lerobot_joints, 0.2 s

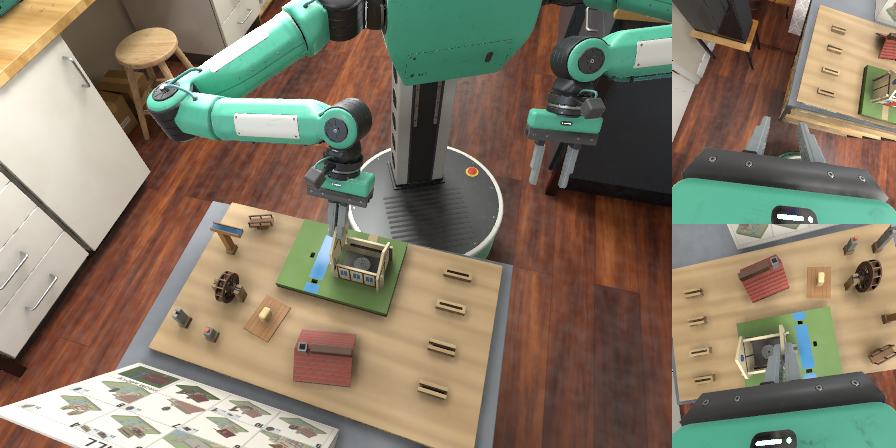R joints 70 64 -66 130 -119 100 85, 518 -324 155, 39 -20 -90, -44 -90 1, 4. L joints 95 39 -91 133 -117 81 77, 494 77 187, 50 -18 -85, -34 -94 0, 40. Torso joints 528. Camera 987 -314 848, -57 -1 -82, 11 99 -9
{"right_j1.pos": 70.1, "right_j2.pos": 63.6, "right_j3.pos": -65.9, "right_j4.pos": 129.6, "right_j5.pos": -119.3, "right_j6.pos": 99.6, "right_j7.pos": 85.2, "right_grip.pos": 4, "left_j1.pos": 95.3, "left_j2.pos": 39.1, "left_j3.pos": -90.6, "left_j4.pos": 133.1, "left_j5.pos": -116.7, "left_j6.pos": 80.7, "left_j7.pos": 77.0, "left_grip.pos": 36, "t1.pos": 527.8}

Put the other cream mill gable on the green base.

{"right_j1.pos": 69.5, "right_j2.pos": 63.7, "right_j3.pos": -66.2, "right_j4.pos": 129.6, "right_j5.pos": -120.0, "right_j6.pos": 99.1, "right_j7.pos": 85.4, "right_grip.pos": 0, "left_j1.pos": 95.3, "left_j2.pos": 39.1, "left_j3.pos": -90.6, "left_j4.pos": 133.1, "left_j5.pos": -116.7, "left_j6.pos": 80.7, "left_j7.pos": 77.0, "left_grip.pos": 37, "t1.pos": 527.8}
